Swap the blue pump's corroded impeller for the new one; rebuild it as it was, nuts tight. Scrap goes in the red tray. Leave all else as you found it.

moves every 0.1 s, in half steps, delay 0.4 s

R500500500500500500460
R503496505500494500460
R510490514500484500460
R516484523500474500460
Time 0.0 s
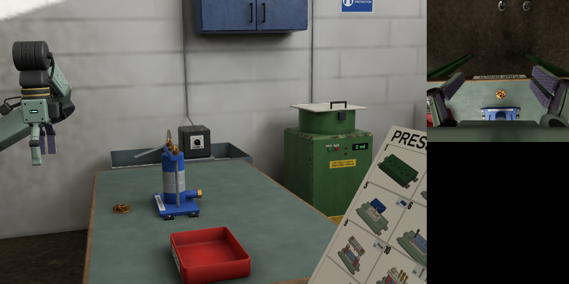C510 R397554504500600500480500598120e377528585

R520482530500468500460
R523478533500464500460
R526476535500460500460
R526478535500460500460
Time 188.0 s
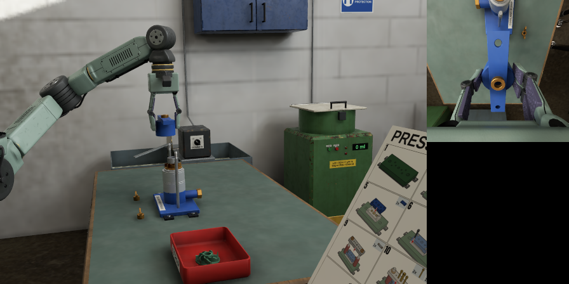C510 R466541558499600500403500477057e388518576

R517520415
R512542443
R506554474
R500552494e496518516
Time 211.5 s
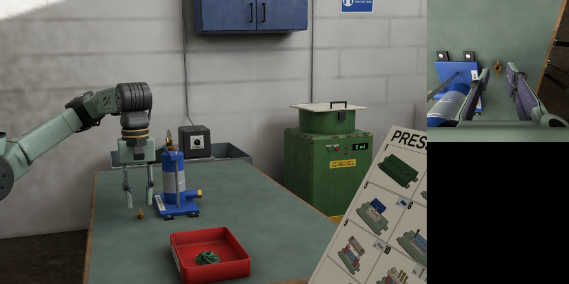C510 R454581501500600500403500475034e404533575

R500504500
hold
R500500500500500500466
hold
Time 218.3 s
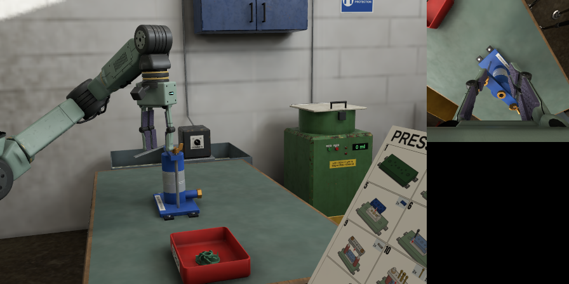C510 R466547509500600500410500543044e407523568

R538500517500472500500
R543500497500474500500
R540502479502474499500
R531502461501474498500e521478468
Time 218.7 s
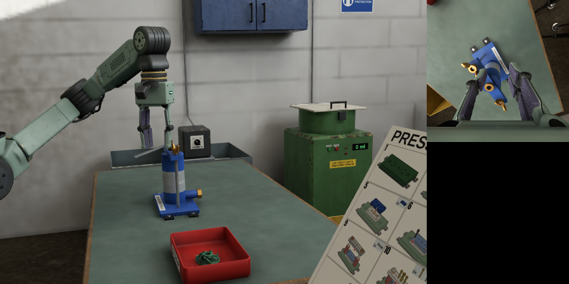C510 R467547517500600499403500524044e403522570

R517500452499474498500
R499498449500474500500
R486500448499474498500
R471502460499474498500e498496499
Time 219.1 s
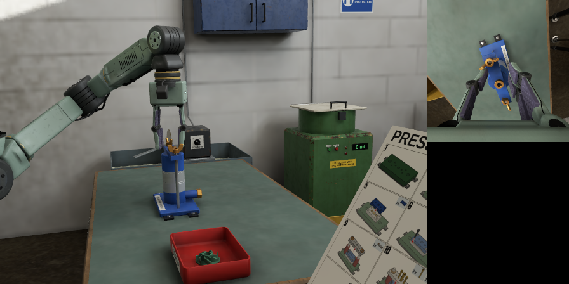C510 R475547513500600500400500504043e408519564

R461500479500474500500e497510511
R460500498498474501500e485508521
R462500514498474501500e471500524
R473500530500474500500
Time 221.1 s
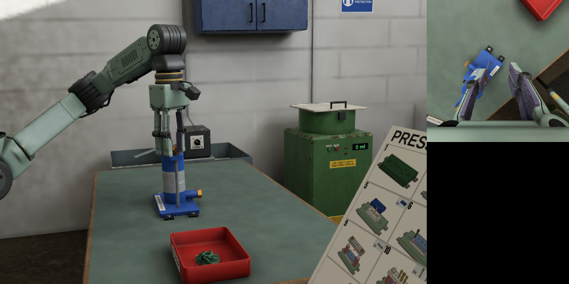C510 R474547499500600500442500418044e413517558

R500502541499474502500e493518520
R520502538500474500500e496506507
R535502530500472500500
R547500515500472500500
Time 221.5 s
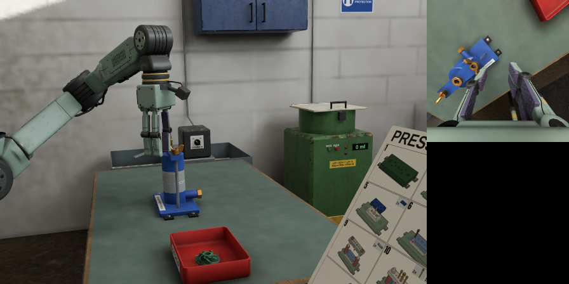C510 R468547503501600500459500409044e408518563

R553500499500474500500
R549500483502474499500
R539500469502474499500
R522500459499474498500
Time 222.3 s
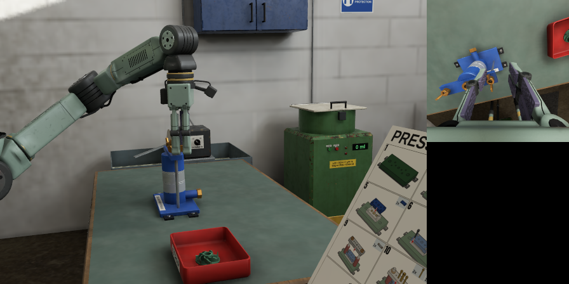C510 R483548503500600500498500400044e415516555

R460498504500474500500e473492522
R466500521500474500500e477506529
R480500534500474500500e485518531
R497502544499474502500e490516525
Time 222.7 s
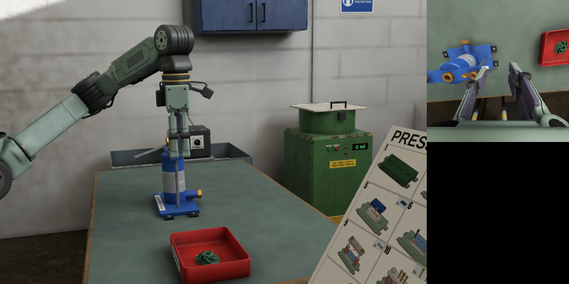C510 R478548497500600500518500402044e415517555

R514500546501474502500e491506513
R531500541500472500500
R545502530500472500500
R551502514500474500500
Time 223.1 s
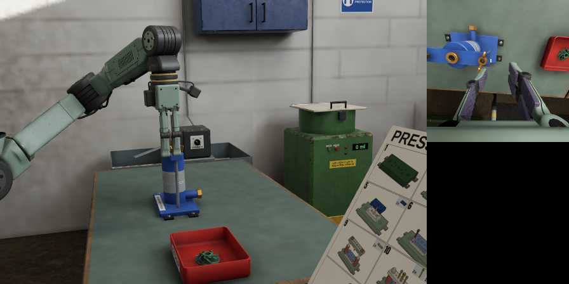C510 R473548503501600499536499407043e411519561

R543502499500476500496
R502504499502486499500
R464506505502496499487
R458508505
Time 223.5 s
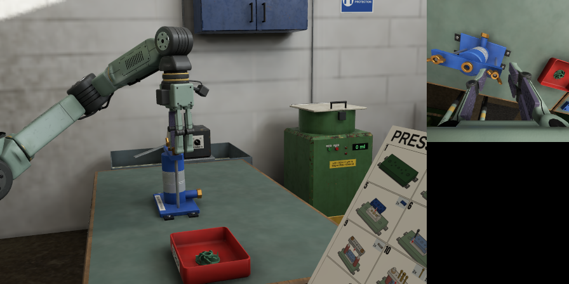C510 R482548510500600499555499416044e413519559

R473508499
R489506497
hold
hold
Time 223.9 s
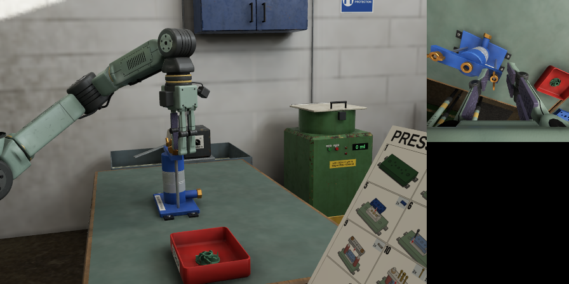C510 R478549511500600500560500420030e410518562

hold
R500500500500500500470
hold
hold
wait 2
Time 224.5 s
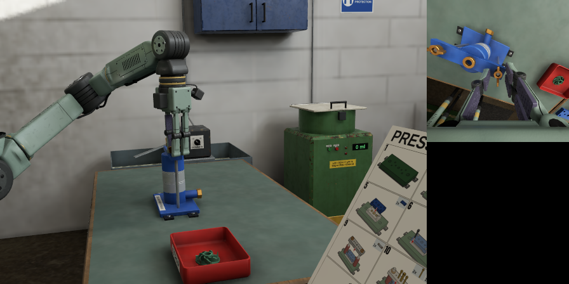C510 R477550510500600500560500420030e409518562

hold
hold
hold
R500500500500522500500
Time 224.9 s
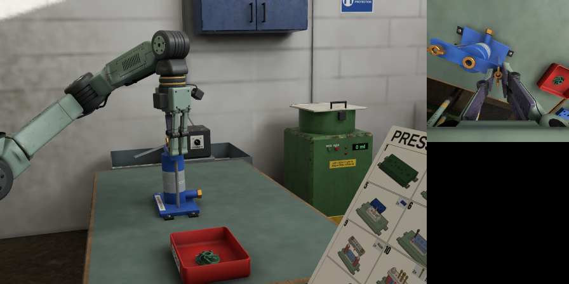C510 R477550510500600500560500420015e409518562

R500498500500562500500
R500498500500590500500
R499498498500600500500
R499498498500600500500
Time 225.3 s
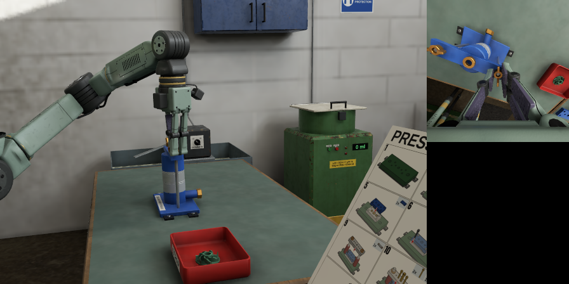C510 R477550510500600500558500419015e410519563

R500498500498600501500e513524503
R500498500498600501500e504508501
R500498500500600500500
R500498500500600500500e500498500
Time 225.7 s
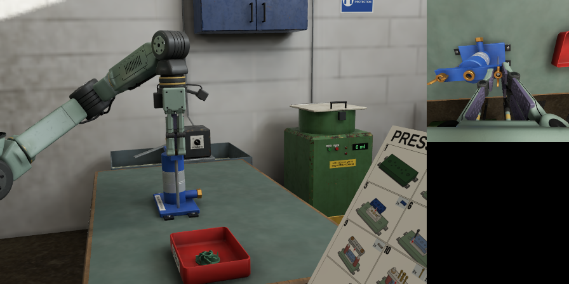C510 R477550510500600500497500400015e414525564

R500498500500602500500
R498498501500590500500e500500500
R498500501500572500500e494490500
R500500500500556500500
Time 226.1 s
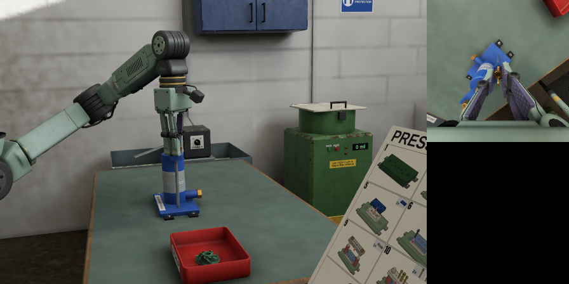C510 R477550510500600500430500428015e415527564

R500500500500554500500
R500500500500542500500
R500500500500522500500
hold
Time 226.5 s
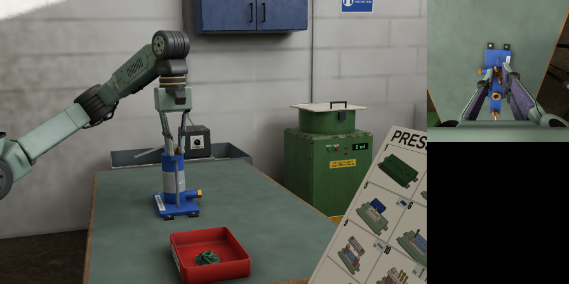C510 R477550510500600500402500480015e414526564

hold
R500500500501504502519
hold
hold
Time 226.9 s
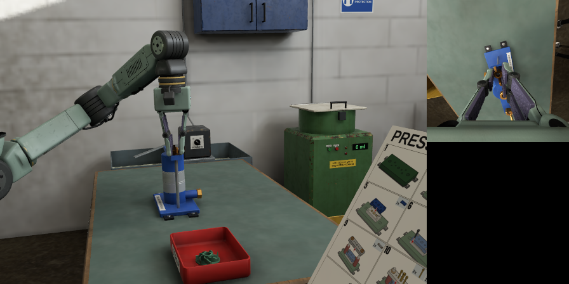C510 R477550510501600500400501503015e415528564

hold
hold
hold
R500496500
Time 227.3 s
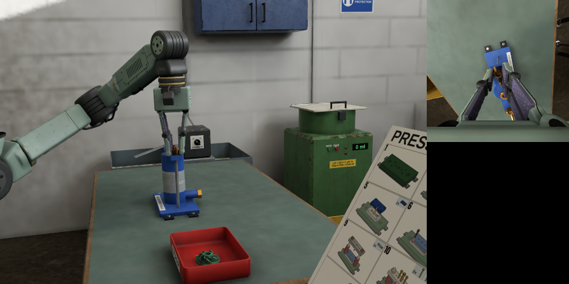C510 R477550510501600500400501504023e415528564

R499474502
R498454507500498500500
R493456522500486500500e479468497
R490472542500474500500e466474513
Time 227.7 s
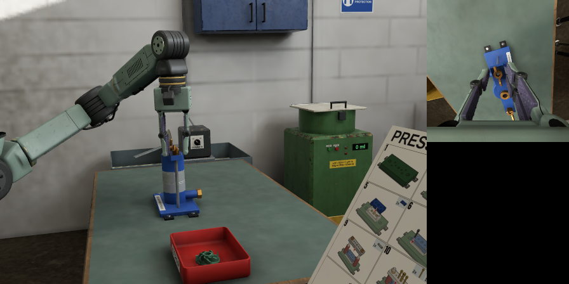C510 R477550510500600500400500504034e416528564

R487490555500468500500e463488524
R485498560500466500500
R485500560500466500500
R485500562500466500500
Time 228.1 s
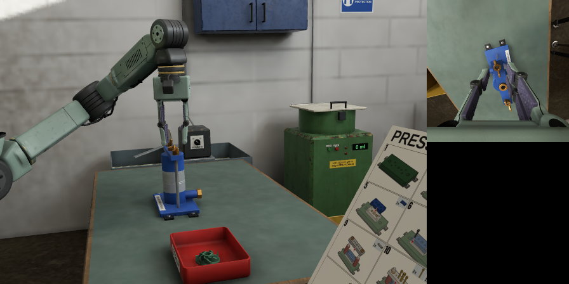C510 R476542513500600500400500497034e412522563

R485500560500466500500
R486504557500466500500
R489518546500474500500
R492536531501484502500
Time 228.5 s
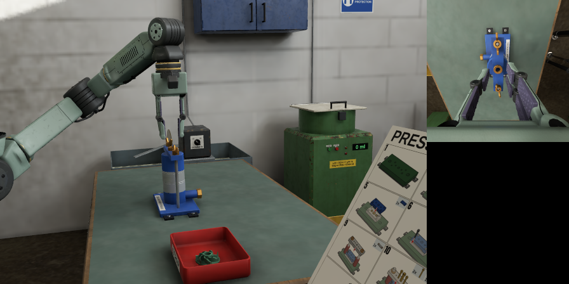C510 R473541526501600500404500473034e404522570

R497540513501492502500
R499534504
R500518500
R500506500
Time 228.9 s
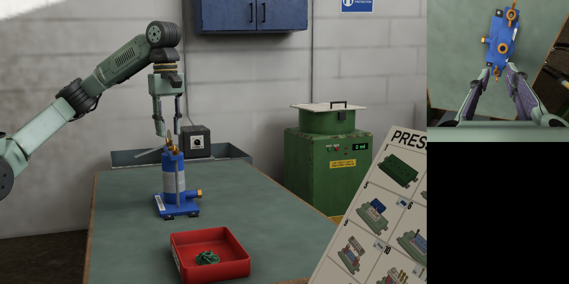C510 R470544537501600500412500453034e397524575

hold
R500500500500500500466
hold
hold
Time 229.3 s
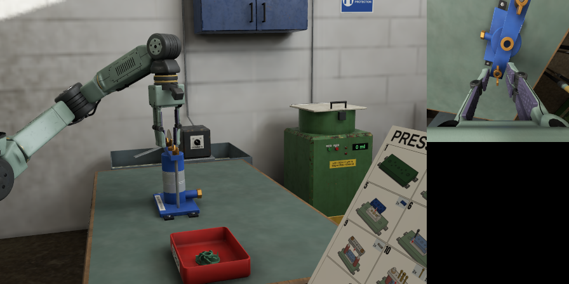C510 R470550538500600500413500451034e397526576

hold
hold
hold
hold
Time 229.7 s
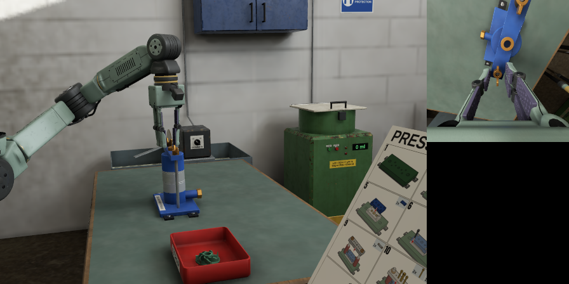C510 R470550538500600500413500451022e397526576

hold
hold
hold
R499500498500518500500
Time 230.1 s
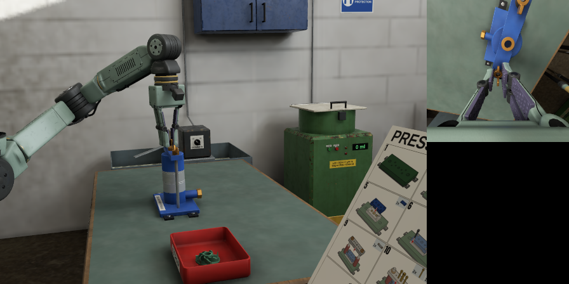C510 R470550538500600500413500450015e397526576

R499500498500536500500
R498500501500544500500e502504501
R498500501500546500500e491488498
R498500501500544500500
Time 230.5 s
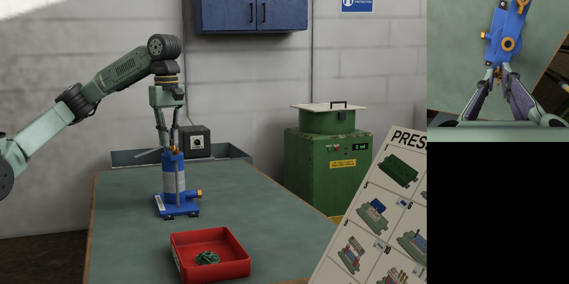C510 R470550538500600500411500454015e397526576

R498500501500540500500
R498500501501528502500
hold
hold
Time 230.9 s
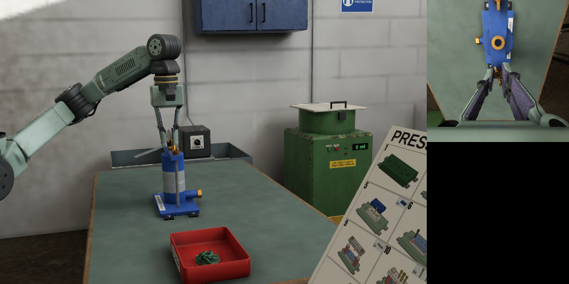C510 R470550538501600500401501484015e396526576

R498500501499504502519
hold
hold
hold
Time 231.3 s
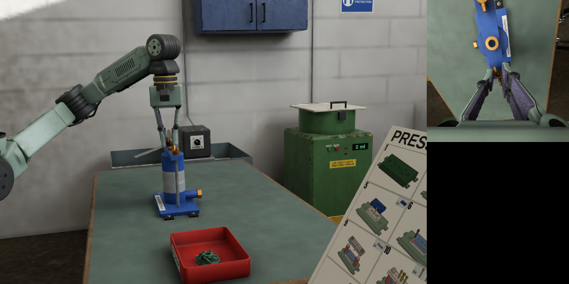C510 R470550538501600500400501495015e397527577

hold
hold
R500496500
R500476500
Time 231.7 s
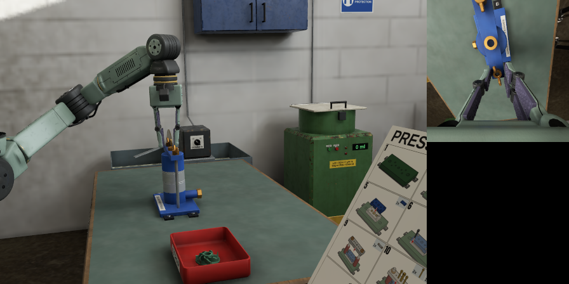C510 R470550538500600500400500496034e397527577

R499454498500500500540
R489432497500500500540e492454477
R474426494500500500540e473438476
R448438489502500499540e452446490
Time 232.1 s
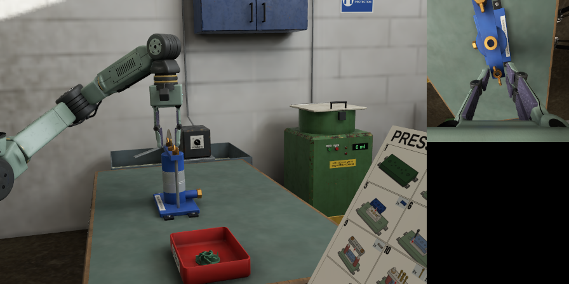C510 R470548538500600500400500497034e397526576

R429462481500500500540e443468504
R434484484500500500540e451486511
R451492488500500500540e465494509
R473498492499500502540
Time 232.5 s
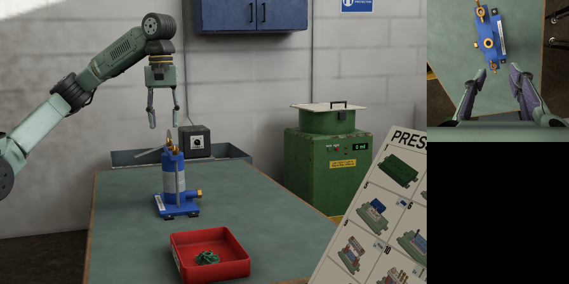C510 R464534537500600500400500497056e392515572

R491500498499500502538
hold
hold
hold
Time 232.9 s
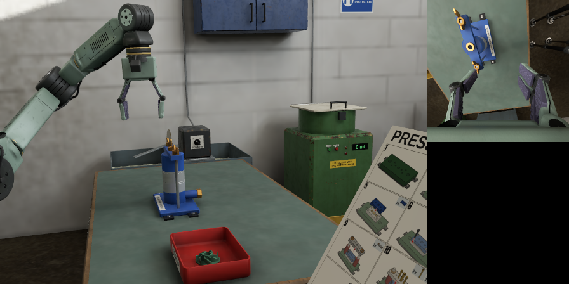C510 R453531534501600500400501497091e384513574

hold
hold
hold
hold
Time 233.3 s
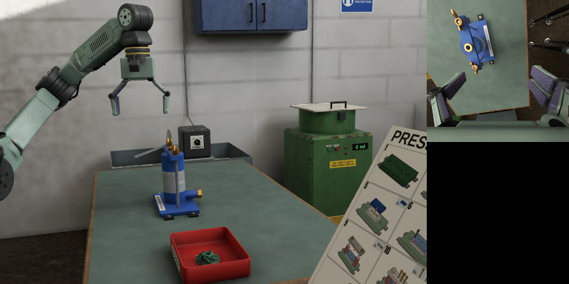C510 R453531534500600500400500497120e384513574

hold
hold
hold
hold
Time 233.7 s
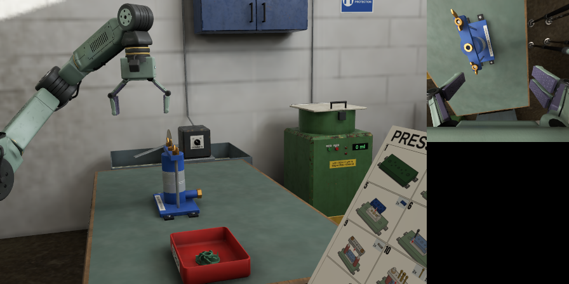C510 R453531534500600500400500497120e384513574

hold
hold
hold
hold
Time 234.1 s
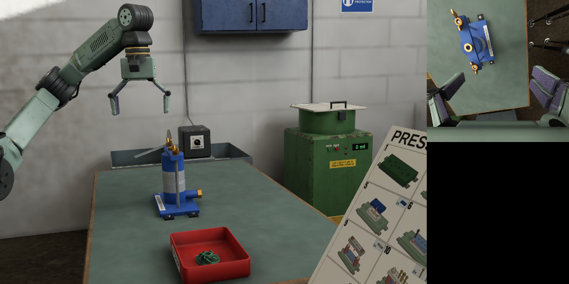C510 R453531534500600500400500497120e384513574

done
